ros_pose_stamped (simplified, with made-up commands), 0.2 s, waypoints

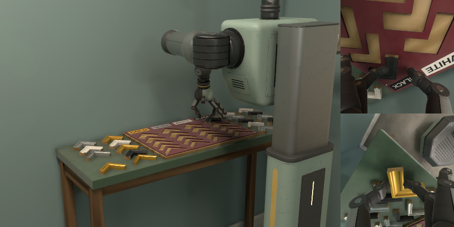R 355 -478 43, 11 13 -99, -70 72 2, 24, tips 0 -23 144, 23 89 140, 0 19 146, -23 89 140. L 573 -148 56, 11 -16 -98, 72 70 -3, 38, tips 0 29 144, 23 -93 137, 0 -26 146, -23 -93 137. Base. Camera -981 1088 636, 80 -53 -28, -56 -83 -1
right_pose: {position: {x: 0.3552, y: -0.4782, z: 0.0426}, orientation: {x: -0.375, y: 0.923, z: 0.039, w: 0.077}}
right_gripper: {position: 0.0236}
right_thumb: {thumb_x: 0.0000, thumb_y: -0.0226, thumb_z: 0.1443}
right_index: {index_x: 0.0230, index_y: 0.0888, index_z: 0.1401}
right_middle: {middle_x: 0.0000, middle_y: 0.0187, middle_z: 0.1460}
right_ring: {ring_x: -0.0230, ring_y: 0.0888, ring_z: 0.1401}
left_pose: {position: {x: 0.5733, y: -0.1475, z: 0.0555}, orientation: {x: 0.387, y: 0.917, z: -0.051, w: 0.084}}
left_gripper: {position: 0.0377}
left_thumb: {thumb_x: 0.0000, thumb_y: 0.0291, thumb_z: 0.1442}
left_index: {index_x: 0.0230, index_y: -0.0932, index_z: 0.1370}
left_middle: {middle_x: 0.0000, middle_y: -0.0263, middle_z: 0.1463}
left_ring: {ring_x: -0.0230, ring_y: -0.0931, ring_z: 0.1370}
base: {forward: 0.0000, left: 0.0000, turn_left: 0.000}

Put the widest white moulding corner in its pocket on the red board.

right_pose: {position: {x: 0.3628, y: -0.4548, z: 0.0560}, orientation: {x: -0.376, y: 0.923, z: 0.040, w: 0.076}}
right_gripper: {position: 0.0088}
right_thumb: {thumb_x: 0.0000, thumb_y: -0.0027, thumb_z: 0.1366}
right_index: {index_x: 0.0230, index_y: 0.0889, index_z: 0.1394}
right_middle: {middle_x: 0.0000, middle_y: -0.0113, middle_z: 0.1314}
right_ring: {ring_x: -0.0230, ring_y: 0.0889, ring_z: 0.1394}
left_pose: {position: {x: 0.5728, y: -0.1071, z: 0.0581}, orientation: {x: 0.382, y: 0.919, z: -0.050, w: 0.083}}
left_gripper: {position: 0.0372}
left_thumb: {thumb_x: 0.0000, thumb_y: 0.0288, thumb_z: 0.1442}
left_index: {index_x: 0.0230, index_y: -0.1011, index_z: 0.1305}
left_middle: {middle_x: 0.0000, middle_y: -0.0265, middle_z: 0.1464}
left_ring: {ring_x: -0.0230, ring_y: -0.1011, ring_z: 0.1305}
base: {forward: 0.0001, left: 0.0000, turn_left: 0.000}
